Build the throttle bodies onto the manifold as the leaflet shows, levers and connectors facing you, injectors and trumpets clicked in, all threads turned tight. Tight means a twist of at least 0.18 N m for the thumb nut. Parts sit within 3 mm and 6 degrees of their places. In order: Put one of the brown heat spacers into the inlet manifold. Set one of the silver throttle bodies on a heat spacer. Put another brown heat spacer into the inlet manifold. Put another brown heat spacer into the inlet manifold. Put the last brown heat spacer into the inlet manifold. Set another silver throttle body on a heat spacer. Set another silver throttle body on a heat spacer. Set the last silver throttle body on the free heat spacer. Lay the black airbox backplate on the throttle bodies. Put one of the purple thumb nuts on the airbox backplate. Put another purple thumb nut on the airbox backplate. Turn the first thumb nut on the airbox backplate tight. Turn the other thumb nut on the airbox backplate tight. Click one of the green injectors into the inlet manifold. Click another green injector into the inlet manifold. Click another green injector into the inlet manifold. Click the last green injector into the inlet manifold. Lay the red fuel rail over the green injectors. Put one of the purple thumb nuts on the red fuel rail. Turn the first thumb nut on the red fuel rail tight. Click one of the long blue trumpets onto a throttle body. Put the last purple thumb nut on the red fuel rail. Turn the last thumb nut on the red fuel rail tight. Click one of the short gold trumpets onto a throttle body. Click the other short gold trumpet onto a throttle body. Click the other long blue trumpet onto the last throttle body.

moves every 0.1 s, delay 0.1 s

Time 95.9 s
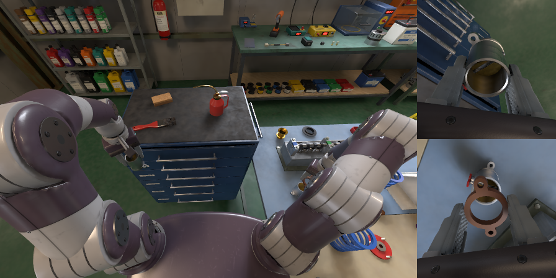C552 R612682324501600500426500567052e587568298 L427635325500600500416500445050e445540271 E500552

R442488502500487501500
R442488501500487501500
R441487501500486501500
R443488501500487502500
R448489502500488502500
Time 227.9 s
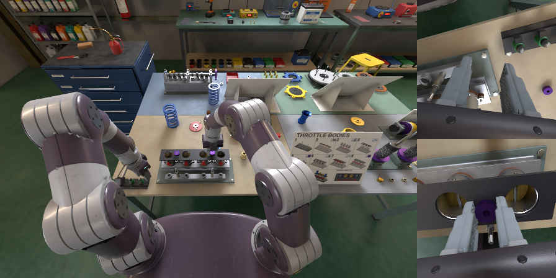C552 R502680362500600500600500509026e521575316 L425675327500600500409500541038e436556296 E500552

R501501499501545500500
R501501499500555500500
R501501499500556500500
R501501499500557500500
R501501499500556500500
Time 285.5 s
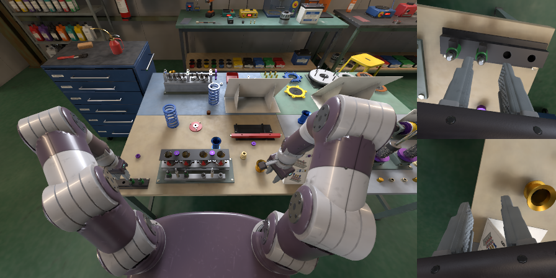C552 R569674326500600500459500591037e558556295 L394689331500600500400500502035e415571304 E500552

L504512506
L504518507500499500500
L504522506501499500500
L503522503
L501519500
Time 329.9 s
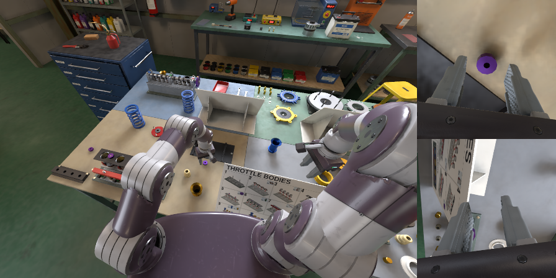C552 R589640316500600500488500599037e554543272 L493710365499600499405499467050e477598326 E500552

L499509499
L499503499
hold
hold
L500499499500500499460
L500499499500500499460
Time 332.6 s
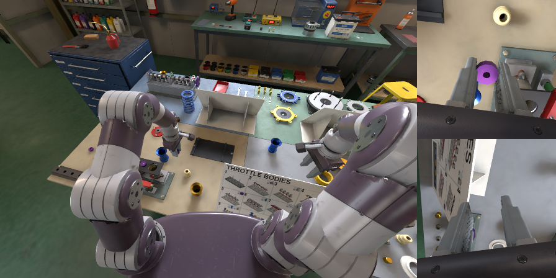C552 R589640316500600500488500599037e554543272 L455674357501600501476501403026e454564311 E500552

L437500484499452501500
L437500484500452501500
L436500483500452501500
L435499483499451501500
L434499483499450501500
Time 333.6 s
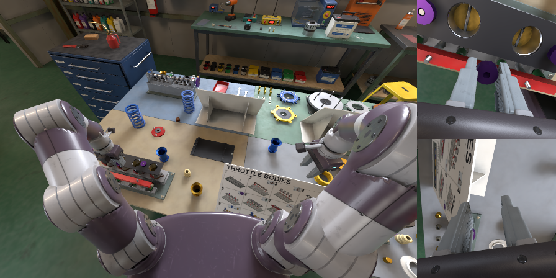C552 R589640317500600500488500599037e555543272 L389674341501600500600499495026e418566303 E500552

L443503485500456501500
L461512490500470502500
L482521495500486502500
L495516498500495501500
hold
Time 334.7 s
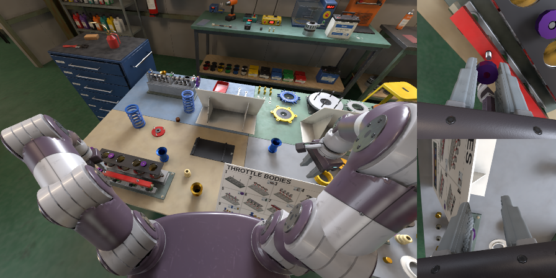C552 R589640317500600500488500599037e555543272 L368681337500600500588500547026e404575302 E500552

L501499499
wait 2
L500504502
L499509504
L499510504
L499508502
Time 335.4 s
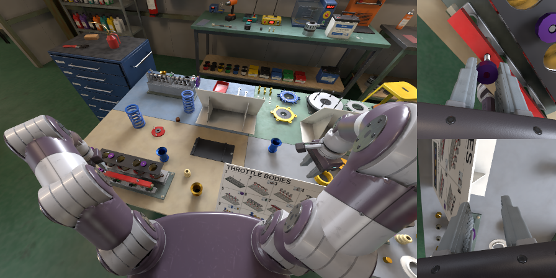C552 R589640317500600500488500599037e555543272 L368683338500600500588500547026e404577303 E500552

L500506500
L501505499
L501506499
L501506499
L501504499
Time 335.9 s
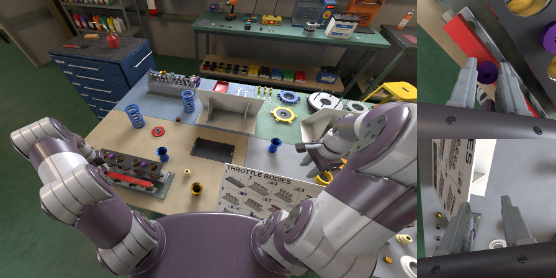C552 R589640317500600500488500599037e555543272 L368687338500600500588500547026e403580304 E500552

hold
hold
L501505499500523500500
L501505499499546500500
L501505499499555500500
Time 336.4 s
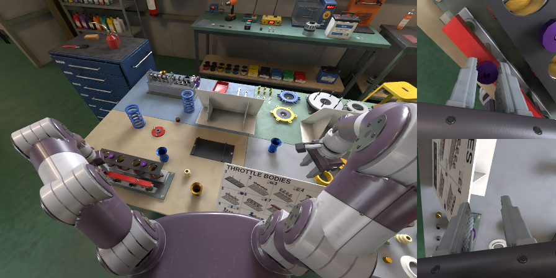C552 R589640317500600500488500599037e555543272 L368687339500600501593500537026e402580304 E500552

L501504499499556500500
L501504499500556500500
L502504499499556499500
L502504499499557499500
L502504499499557500500
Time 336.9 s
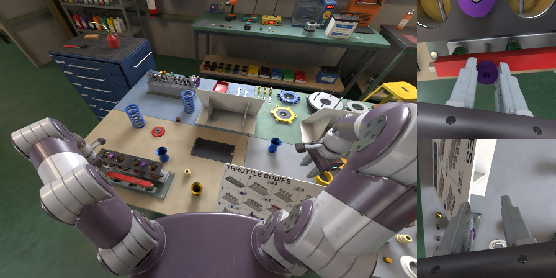C552 R589640317500600500488500599037e555543272 L368687339499600500581501441026e402580304 E500552

L502504499499556500500
L502504499499557499500
L502504499499557499500
L502504499499557499500
L502504498499556499500
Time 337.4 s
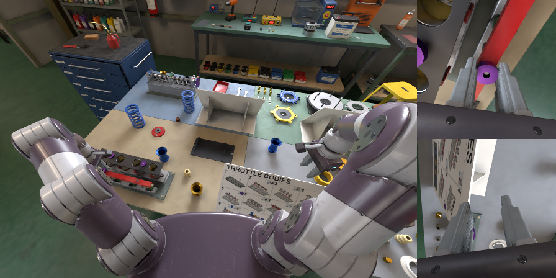C552 R589640317500600500488500599037e555543272 L368687339499600501481501402026e402580304 E500552

L502504498499556499500
L502504498499557500500
L502504498499557500500
L502504498499557500500
L502504498499556500500
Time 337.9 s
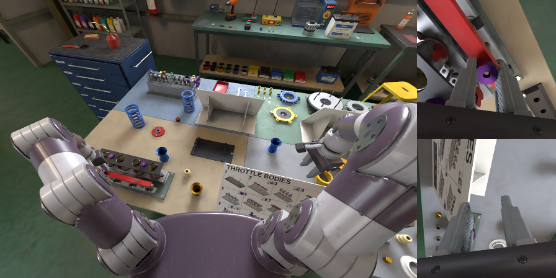C552 R589640317500600500488500599037e555543272 L368687339500600501406500465026e402580304 E500552

L502504498498556500500
L501504498499556500500
L501504498499557500500
L501504498499557500500
L501503498499557500500
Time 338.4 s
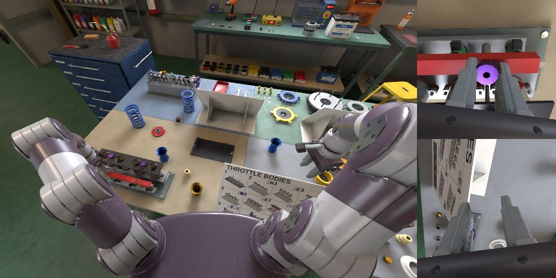C552 R589640317500600500488500599037e555543272 L368687339500600501421499562026e402580304 E500552

L501503498499556500500
L501503498499557500500
L501503498499556500500
L501503498499556500500
L501503499499553500500
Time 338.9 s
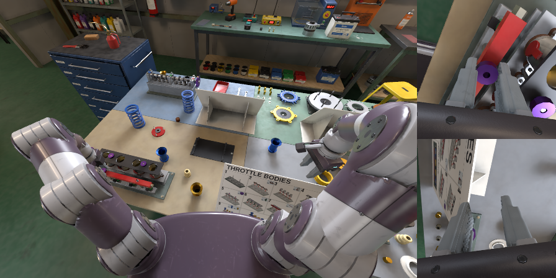C552 R589640317500600500488500599037e555543272 L368687339500600501501499600026e402580304 E500552

L501503499499534500500
L501503499500513500500
hold
hold
L501503499499501500511
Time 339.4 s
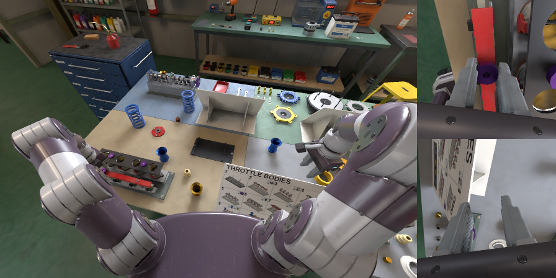C552 R589640317500600500488500599037e555543272 L368687339499600501549500587026e402580304 E500552

hold
L500502499500500500500
hold
L501498499500496500500
L501498499500477500500
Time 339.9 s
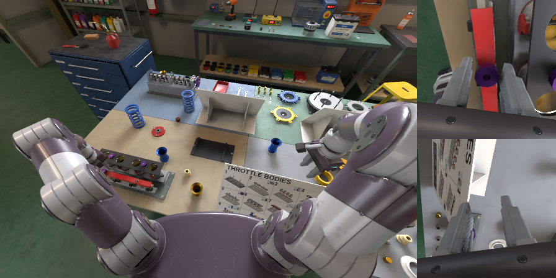C552 R589640317500600500488500599037e555543272 L368688338500600500548500588037e402581304 E500552

L501499499500457500500
L500499499501446500500
L500499499500444500500
L501499499500444500500
L501499499500444501500
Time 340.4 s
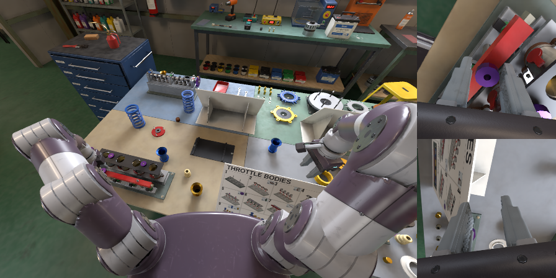C552 R589640317500600500488500599037e555543272 L368688338500600500459500591037e402581304 E500552

L501499499500444501500
L501499500500444500500
L500499500500444500500
L500499499500444500500
L501499499500444500500
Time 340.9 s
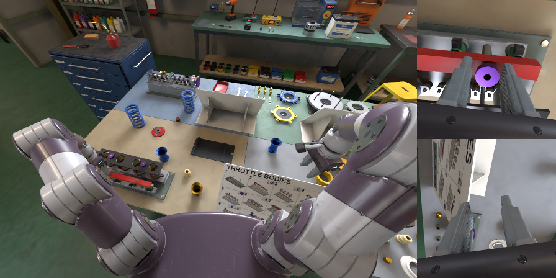C552 R589640317500600500488500599037e555543272 L368688338500600500402500522037e402581304 E500552

L501499499500444500500
L500499499500444501500
L500499499500444501500
L501499499501444500500
L501499499501444500500
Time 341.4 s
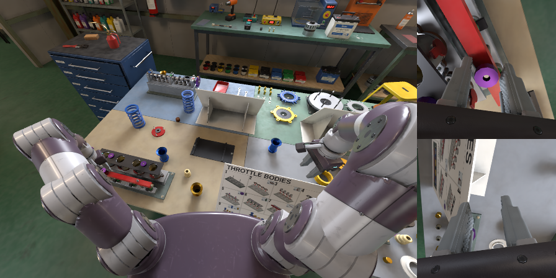C552 R589640317500600500488500599037e555543272 L368688338500600500431499428037e402581304 E500552

L500499499500444500500
L500499499500444500500
L501499499500444500500
L501499499500444501500
L501499500500444501500
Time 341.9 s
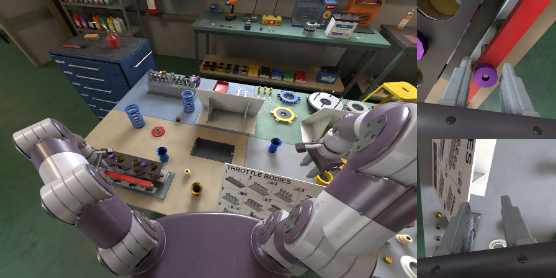C552 R589640317500600500488500599037e555543272 L368688338500600499536499407037e402581304 E500552

L501499499501444501500
L500499499501444500500
L500499499501444500500
L500499499500444500500
L501499499500444501500
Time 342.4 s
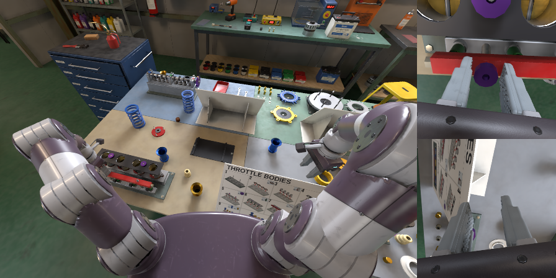C552 R589640317500600500488500599037e555543272 L368688338500600500596500472037e402581304 E500552

L501499500500444501500
L501499499500448500500
L500499499500467500500
hold
hold
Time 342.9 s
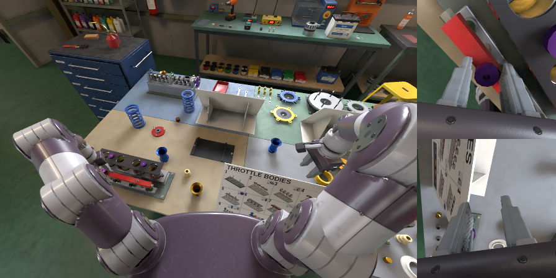C552 R589640317500600500488500599037e555543272 L368688338500600500586500550037e402581304 E500552

L501499499500500500463
hold
hold
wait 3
L501499499500523500500
L501499499500546500500
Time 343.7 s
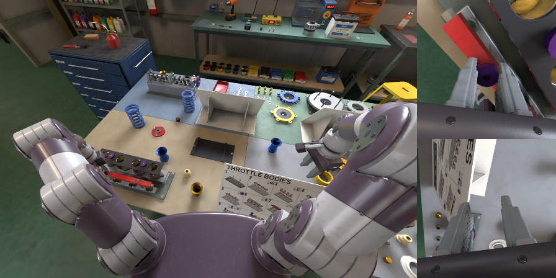C552 R589640317500600500488500599037e555543272 L368688338500600500586500551026e402581304 E500552

L501499499500555500500
L501499499500555500500
L501499499500556500500
L502499499500556500500
L502499499500556499500
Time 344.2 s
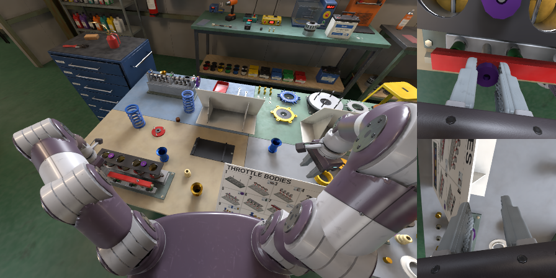C552 R589640317500600500488500599037e555543272 L368688338500600500592500460026e403581304 E500552

L502499499500557499500
L502499499500556500500
L502499499499556500500
L502498499499556499500
L502498499499556499500
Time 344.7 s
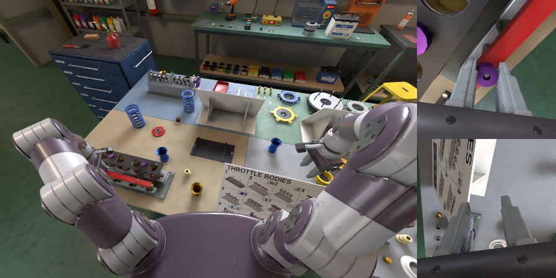C552 R589640317500600500488500599037e555543272 L368688338499600500513500401026e403581304 E500552

L502498498499556500500
L502498498500556500500
L502498498499556500500
L502498498499556500500
L502498498499556500500
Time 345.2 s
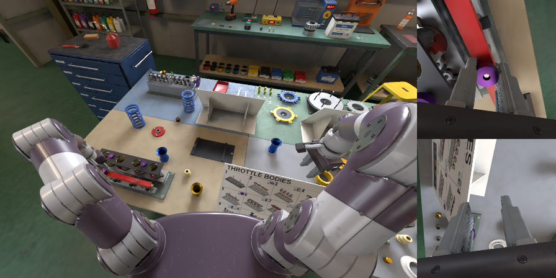C552 R589640316500600500488500599037e555543272 L368688338500600500422500438026e403581304 E500552

L502498498499556500500
L502498498499556500500
L502498498499556500500
L501498498499556500500
L501498498500556500500
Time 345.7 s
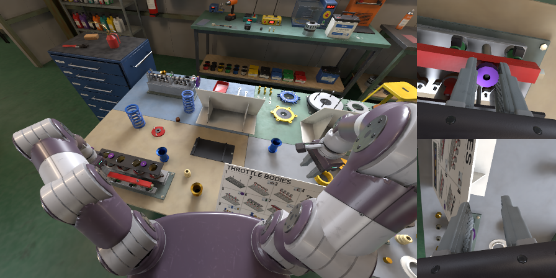C552 R589640316500600500488500599037e555543272 L368689338500600500410500544026e403581304 E500552

L501498498500556500500
L501498498499556500500
L501498498499556500500
L501498498499555500500
L501498498499555500500
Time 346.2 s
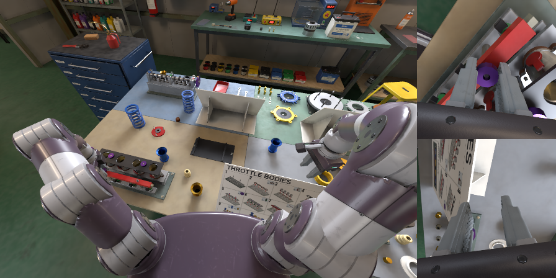C552 R589640316500600500488500599037e555543272 L368689338500600500482500598026e402581304 E500552

L501498499499553500500
L501498499500533500500
L501498499500512500500
hold
hold
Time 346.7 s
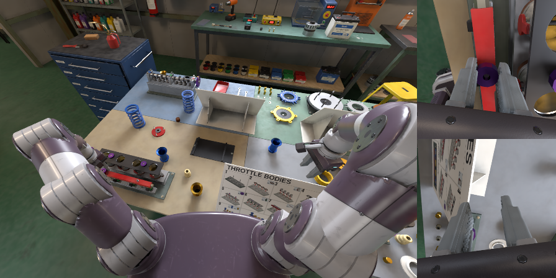C552 R589640317500600500488500599037e555543272 L368689338500600500549500587026e402581304 E500552

L501498499500500500511
hold
hold
hold
L500499499500496500500
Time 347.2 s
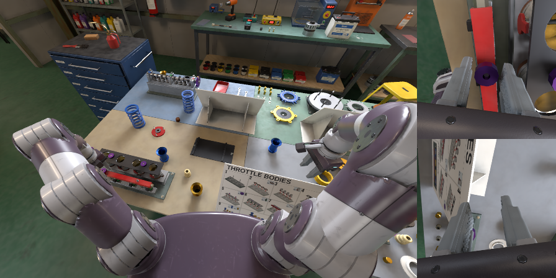C552 R589640317500600500488500599037e555543272 L368688338500600500550500587037e402581304 E500552

L500499499500477500500
L500499499500457500500
L501499499500446500500
L501499499500444500500
L501498499500444500500
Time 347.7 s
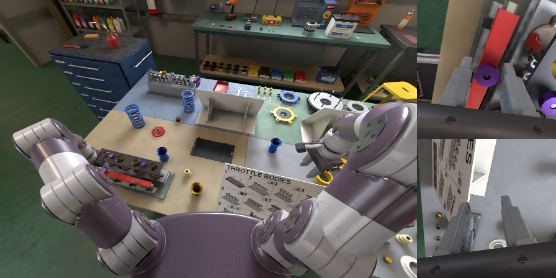C552 R589640317500600500488500599037e555543272 L368688338500600500499500600037e402581304 E500552

L500498499500444501500
L500499499500444501500
L501499499500444500500
L501499499500444500500
L500499499500444500500
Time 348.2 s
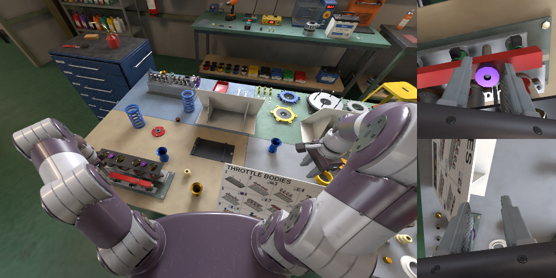C552 R589640317500600500488500599037e555543272 L368688338500600500414500551037e402581304 E500552

L501499499500444500500
L501499499500444500500
L501499500500444500500
L500499500500444501500
L500499499500445501500
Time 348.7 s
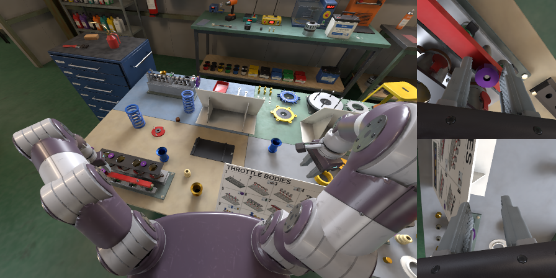C552 R589640317500600500488500599037e555543272 L368688338500600500412500452037e402581305 E500552

L501499499501444500500
L501499499501444500500
L500499499500444500500
L500499499500444500500
L501499499500444501500
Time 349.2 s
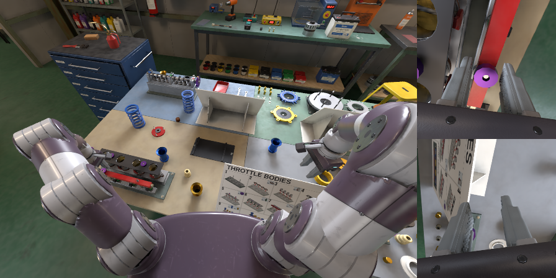C552 R589640317500600500488500599037e555543272 L368688338500600500505500400037e402581305 E500552

L501499499500444501500
L501498499501444501500
L500498499501444500500
L500499499501444500500
L500499499500443500500
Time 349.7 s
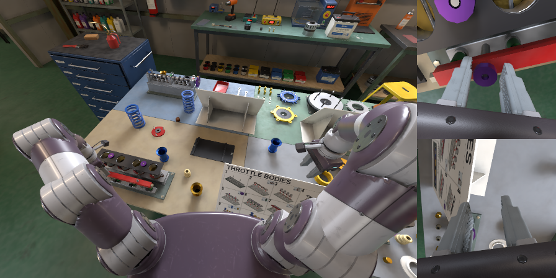C552 R589640317500600500488500599037e555543272 L368688338500600500583500444037e402581304 E500552

L501499499500444500500
L501499500500445501500
L501499499500448501463
L501499499500467500500
L500500499500488500500
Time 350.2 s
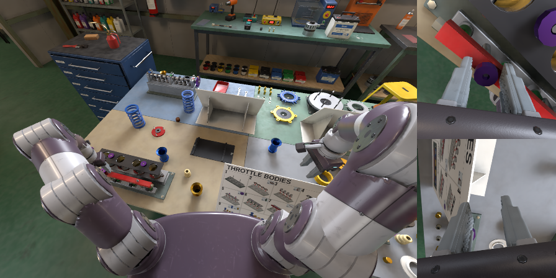C552 R589640317500600500488500599037e555543272 L368688338500600500591500541035e402581304 E500552

hold
hold
hold
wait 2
L501500500500523500500
L501500500500546500500
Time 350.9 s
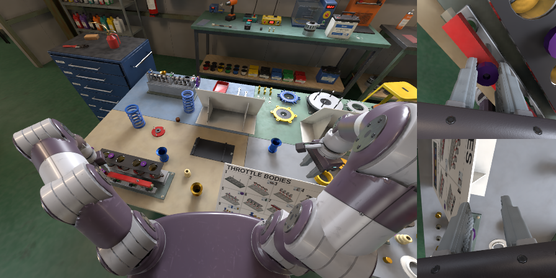C552 R589640317500600500488500599037e555543272 L368688338500600500586500550026e402581304 E500552

L501500500500556500500
L501500500500557500500
L501500500500557499500
L502500499500556499500
L502500499500556500500
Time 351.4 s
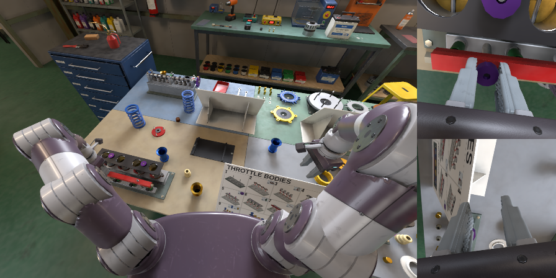C552 R589640317500600500488500599037e555543272 L368688338500600500592500460026e402581305 E500552

L502500499500557500500
L502500499499557499500
L502500499499557499500
L502500499500557500500
L502500499499557500500
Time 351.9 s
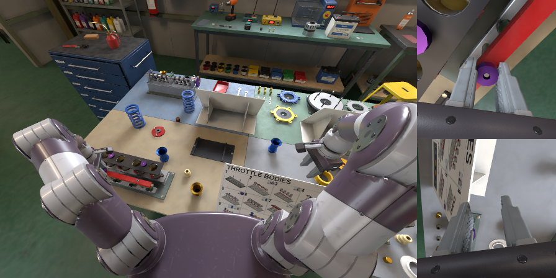C552 R589640317500600500488500599037e555543272 L368688339500600500514500401026e402581304 E500552

L502500499499556500500
L502500498499557500500
L502500498499557500500
L502499498499557500500
L502499498499556500500
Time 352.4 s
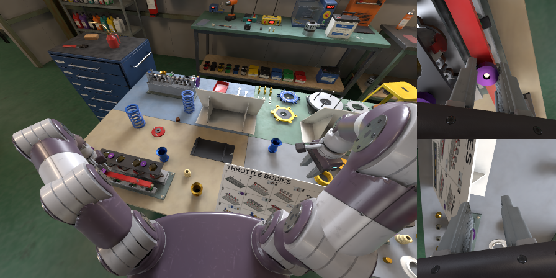C552 R589640316500600500488500599037e555543272 L368688339500600501416500446026e402581304 E500552

L502499498499556500500
L502499498499557500500
L502499498499557500500
L501499498499557500500
L501499498500556500500
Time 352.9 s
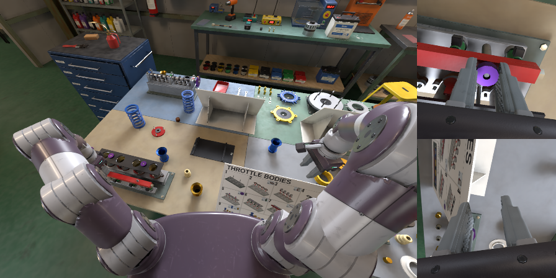C552 R589640316500600500488500599037e555543272 L368689339500600500406500534026e402581304 E500552

L501499498500556500500
L501499498499557500500
L501499498499556500500
L501499498499556500500
L501499498499556500500
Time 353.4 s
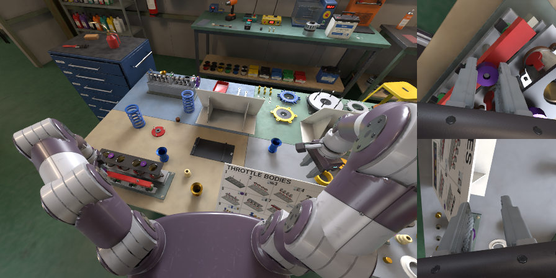C552 R589640317500600500488500599037e555543272 L368689339500600500481500598026e402581304 E500552

L500499499499552500500
L500499499499533500500
L501499499500513500500
hold
hold
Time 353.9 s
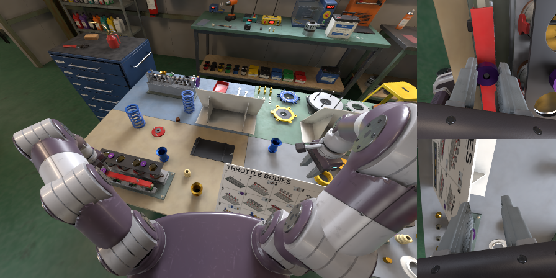C552 R589640317500600500488500599037e555543272 L368689338500600500550500587026e402581304 E500552

L501499499500499500511
hold
hold
hold
L500499499500497500500
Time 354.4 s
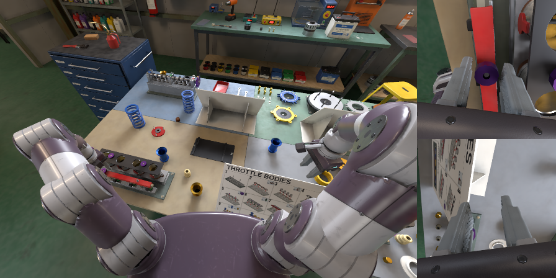C552 R589640317500600500488500599037e555543272 L368689338500600500549500587037e402581304 E500552

L500499499500478500500
L500499499500456500500
L500499499500446501500
L501499499500444501500
L501498500500444500500
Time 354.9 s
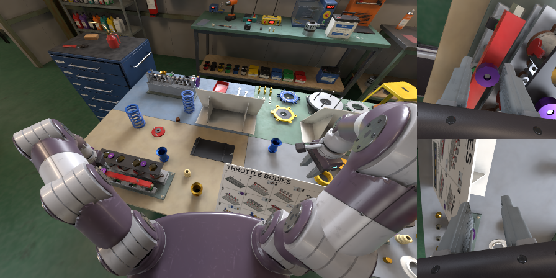C552 R589640317500600500488500599037e555543272 L368689338500600500489500599037e402581304 E500552

L501498499500444500500
L500499499500444500500
L500499499500444501500
L500499499500444501500
L501499499501444500500
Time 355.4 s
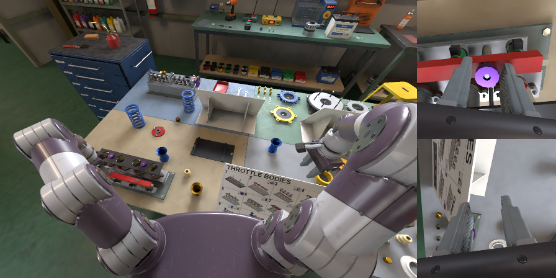C552 R589640317500600500488500599037e555543272 L368689338500600500409500542037e402581305 E500552

L501499499501444500500
L501499499500444500500
L501499499500444500500
L500499500500444500500
L500499499500444500500
